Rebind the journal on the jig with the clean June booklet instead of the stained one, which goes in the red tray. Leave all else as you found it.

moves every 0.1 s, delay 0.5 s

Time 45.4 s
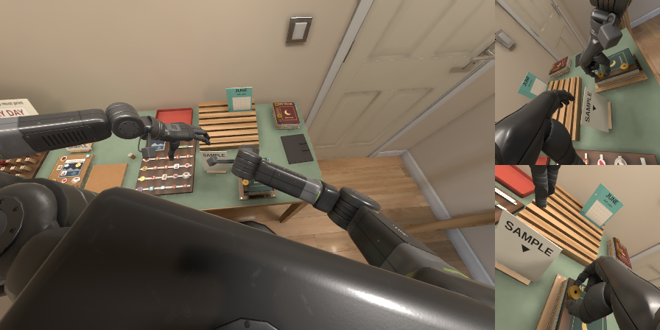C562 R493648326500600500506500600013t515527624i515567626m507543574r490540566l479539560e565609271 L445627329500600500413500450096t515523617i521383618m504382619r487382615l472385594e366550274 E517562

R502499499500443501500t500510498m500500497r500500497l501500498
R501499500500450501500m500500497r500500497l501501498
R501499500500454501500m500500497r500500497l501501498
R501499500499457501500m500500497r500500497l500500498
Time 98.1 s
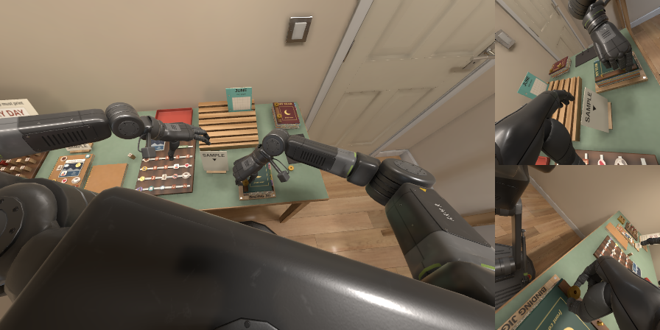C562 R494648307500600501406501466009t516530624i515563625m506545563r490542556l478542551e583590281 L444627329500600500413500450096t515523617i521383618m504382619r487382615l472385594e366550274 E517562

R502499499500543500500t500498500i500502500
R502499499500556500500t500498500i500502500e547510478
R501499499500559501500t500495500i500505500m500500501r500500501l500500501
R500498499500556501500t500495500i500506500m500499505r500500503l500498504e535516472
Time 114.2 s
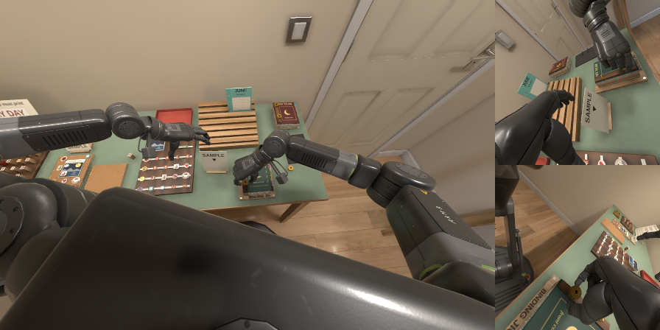C562 R494648307501600500401501484018t515524624i515570625m506544565r490541558l478541552e585592278 L444627329500600500413500450096t515523617i521383618m504382619r487382615l472385594e365550274 E517562

R501500500501559500500i500501500e455531477
R501500500501544500500t500504500i500495500
R500500500500521499500i500490500
Rt500504500
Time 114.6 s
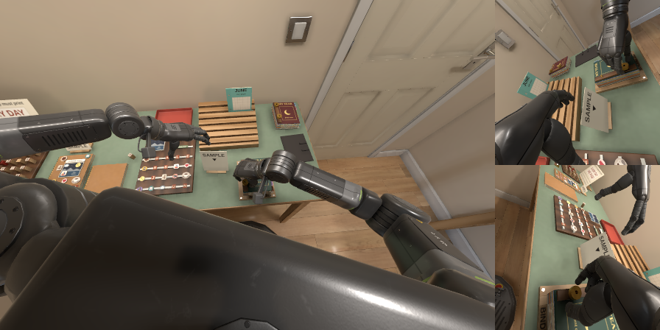C562 R494648306501600499417501556021t515522624i515572625m506543573r490540564l479539557e586607263 L444627329500600500413500450096t515523617i521383618m504382619r487382615l472385594e365550274 E517562

R502500500500500499500t500504500i500495500
Ri500501500
Rt500503500i500501500
Rt500500499i500498500
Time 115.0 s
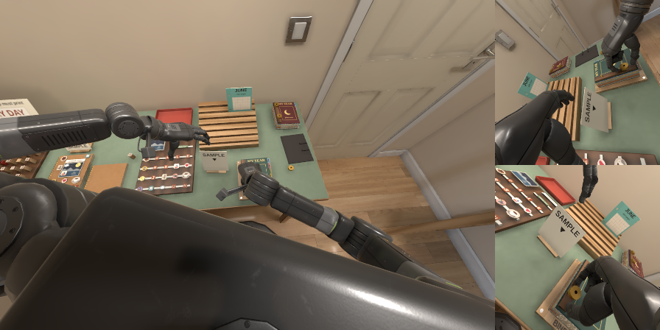C562 R494647307499600500479500598020t515523624i515572625m506543574r490540566l478539559e571619253 L444626329500600500413500450096t515523617i521383618m504382619r487382615l472385594e366550275 E517562

R500500500500486500500t500504499i500493498m500500498r500500499l501500499
R501500500500463500500t501508498i502488497m500500497r500500497l501501497e535480515
R502500500500447500500t501509498i502488497m500500497
R502499500500442501500t501509498m500500497r500500497l501500497
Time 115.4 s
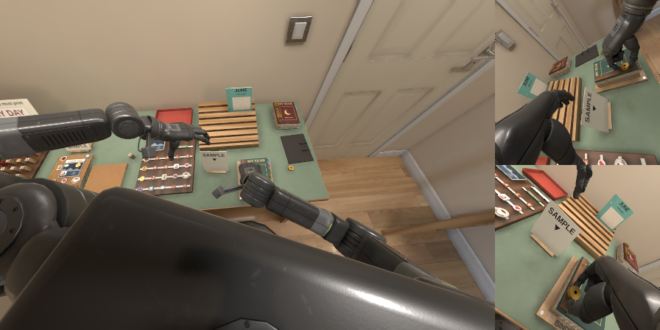C562 R494648307500600500484500599012t515528624i515565625m506543575r490540566l478539559e569620253 L444626329500600500413500450096t515523617i521383618m504382619r487382615l472385594e366550274 E517562

R502499500499444501500m500500497r500500497l500500498
R502499500499446501500m500500497l500500498
R501500500499448501500t499509498m500500497r500500497l500501498
R501500500500449501500
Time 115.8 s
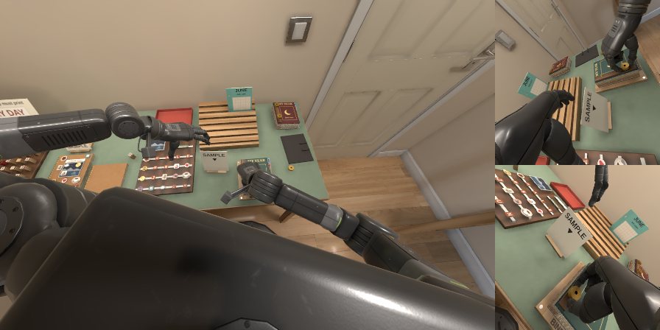C562 R494648307501600500453500588009t516529624i515563625m506543572r490540564l479539557e576617255 L445626329500600500413500450096t515523617i521383618m504382619r487382615l472385594e366551275 E517562

R501499500500449500500m500500497r500501497l500501498
R502499499499446500500
R501500499499443500500m500500497r500501498l500501498
R501500500499442500500
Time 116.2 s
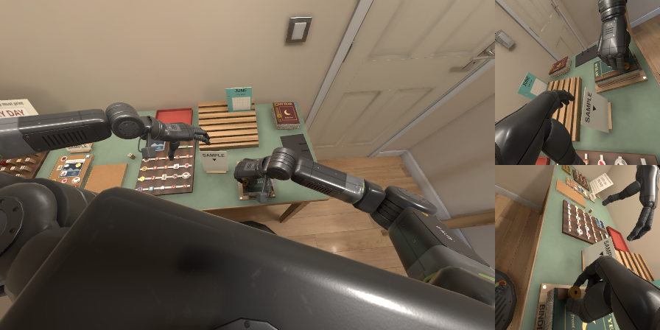C562 R494648306501600500404501528009t516530624i515563625m506544569r490540561l479540555e588601268 L444627329500600500413500450096t515523617i521383618m504382619r487382615l472385594e365550274 E517562

R501499500500445500500t501507498i501492497r500501499
R501499499500464501500t500502499i500497499m500500501r500500501l500500501
R501498499500489500500t500499500i500501500
R501498499500520500500i500501500
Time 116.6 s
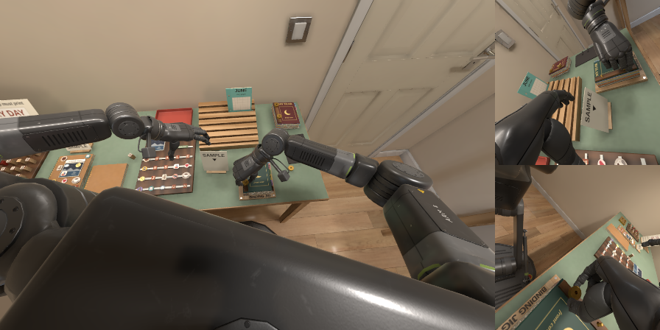C562 R494648306500600500411501455009t515530624i515563625m507544566r490541558l478541552e582591281 L444627329500600500413500450096t515523617i521383618m504382619r487382615l472385594e366550274 E517562

R501499499501544500500t499499500i500502500
R502499499500557500500t500498500i500502500e547512477
R501498499500558501500t500494500i500507500m500500502r500500501l500499501
R500498500500556501500i500507500m500498503r500498503l500500502e535513473
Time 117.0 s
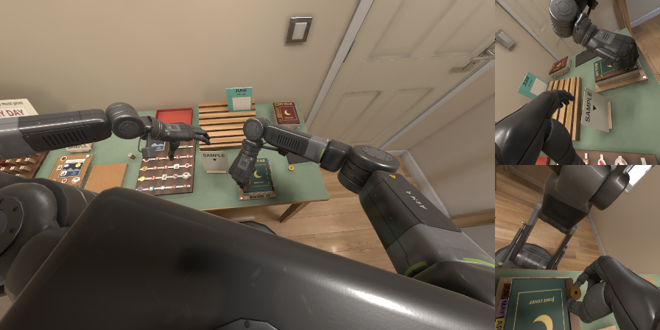C562 R495648306500600500453500412010t515529624i515564625m507544565r490541557l478541552e566587289 L445627329500600500413500450096t515523617i521383618m504382619r487382615l472385594e366550274 E517562

R499498500500551501500i500506500m500500506r500498503l501498505
R500499499500549501500i500501500m500500506r500498503e515520474
R500500498500549500500m500501505r500500502l500500503
R500500499501550500500r500500502l500500502
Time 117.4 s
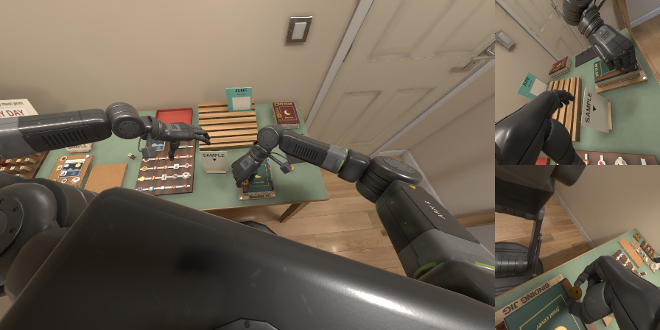C562 R494648306501600500411501454014t515527624i515567625m507544565r490541558l478541552e578590283 L444626329500600500413500450096t515523617i521383618m504382619r487382615l472385594e365550274 E517562

R500499500501554500500r500500502l500500502
R501499500501557500500
R501499500500559500500m500500501r500500502
R501500500500552500500t500503501i500496500r500501502
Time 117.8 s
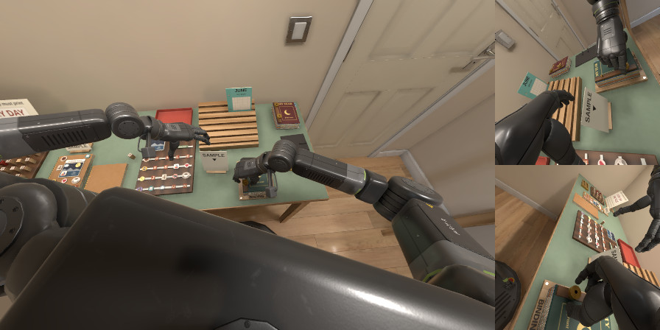C562 R494648306500600499403500525021t515522624i515573625m507543572r490539562l479539557e589596273 L444627329500600500413500450096t515523617i521383618m504382619r487382615l472385594e365550274 E517562

R501501500500532499500t500508501i500495500
Rt500504500i500495500
Rt500505500i500495500
Rt500503500i500495500
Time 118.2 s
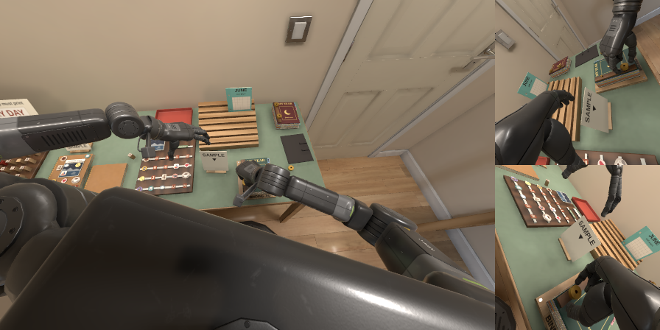C562 R494647306500600500440500580021t515522624i515573625m507543573r490539564l478539559e583611260 L444626329500600500413500450096t515523617i521383618m504382619r487382615l472385594e365550274 E517562

Rt500504499i500497499
R500500499500493500500t501508498i501493498m500500498r500501498l501500499
R500500499500472500500t501512497i502489497m500500497r500500497l501500497
R501500500500453500500t501510497m500500497e542472520
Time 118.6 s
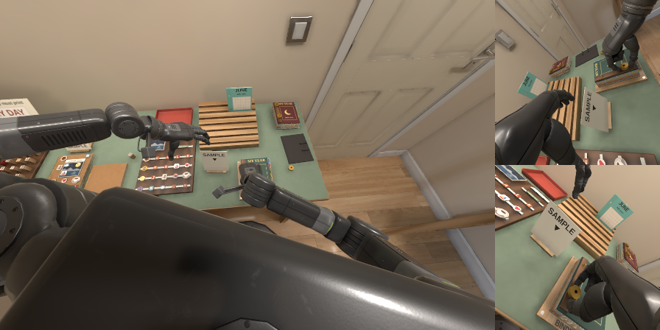C562 R494648307500600500485500599013t515528625i515568625m507543574r490540566l478539559e571619254 L444626329500600500413500450096t515523617i521383618m504382619r487382615l472385594e366550274 E517562

R502499500500443500500m500500497r500500497
R502499500499443501500i501489497m500500497r500500497l500500498
R501499500499445501500m500500497l500500498
R500499500499448501500t501510498m500500497r499500497l500501498
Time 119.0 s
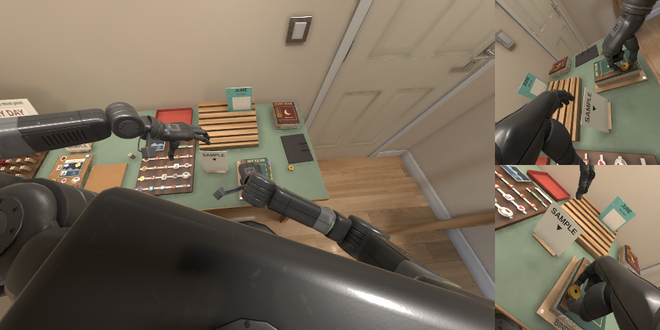C562 R494648306500600500477500597009t515531624i515565625m507543573r490540565l479539559e571619254 L444626329500600500413500450096t515523617i521383618m504382619r487382615l472385594e366550274 E517562

R501499500500450501500
R501499500500451501500m500500497r500501497l500501498e486479526
R501499500499450500500
R501499499499445500500t501510497m500500497r500501498l500501498
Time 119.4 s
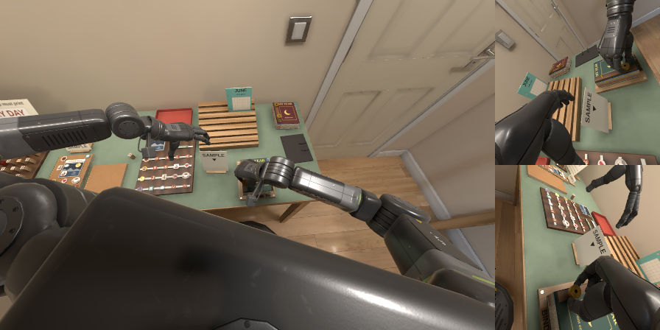C562 R494648306501600500415501552008t515531624i516565625m507543569r491540561l479539555e587605265 L444626329500600500413500450096t515523617i521383618m504382619r487382615l472385594e365550274 E517562

R500499499500443501500
R500499499500442501500
R500498499500454500500m500501499r500501499l500501499
R501496499500475500500
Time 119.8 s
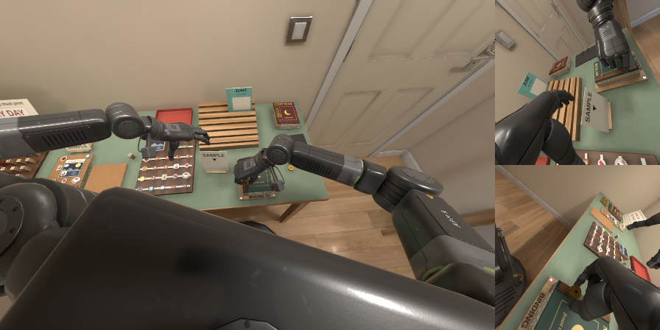C562 R494648306501600501401501483008t515531624i515564625m507543566r490540558l479541553e587592277 L444627329500600500413500450096t515523617i521383618m504382619r487382615l472385594e366550274 E517562

R502496499
R502497499500499500500r499502499
hold
hold
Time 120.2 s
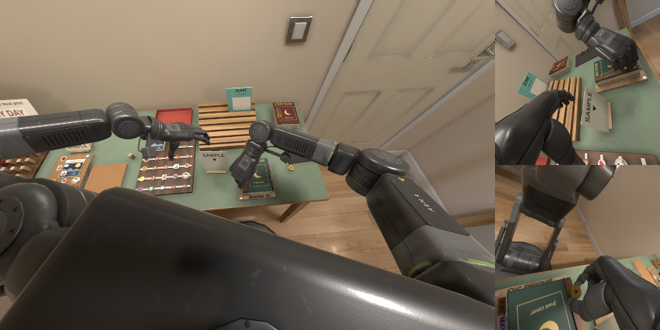C562 R494648306500600500443500417008t515531624i515564625m507544564r490541557l478542552e571588287 L444627329500600500413500450096t515523617i521383618m504382619r487382615l472385594e366550274 E517562

hold
R501496500500501500500
R503492500500503500500
R510487504500513500500
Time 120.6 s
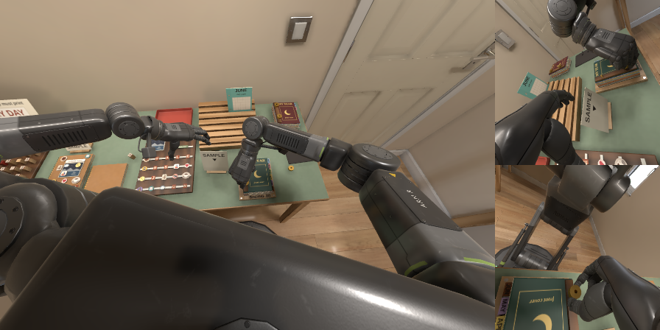C562 R494647306500600500455500411009t515531624i515564625m507544563r490543556l478542551e566586289 L445627329500600500413500450096t515523617i521383618m504382619r487382615l472385594e366550274 E517562

R518486509501525500500e534494494
R528491516501537500500
R535497520500545500500
R539503522500549501500
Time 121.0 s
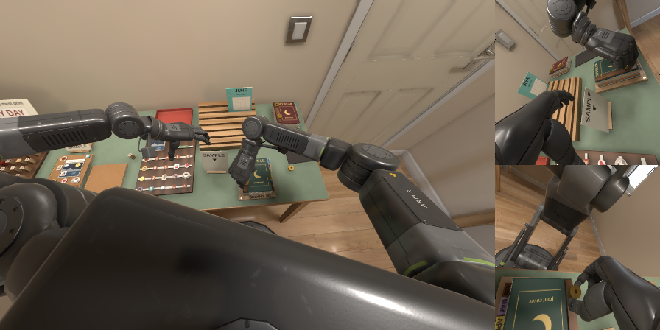C562 R494647306500600500454500411009t515531624i515564625m507544563r490543555l478542551e566586289 L444627329500600500413500450096t515523617i521383618m504382619r487382615l472385594e366550274 E517562

R541506523500551501500e549502468
R541507523500550500500
R540508522500549500500
R536513520500544500500
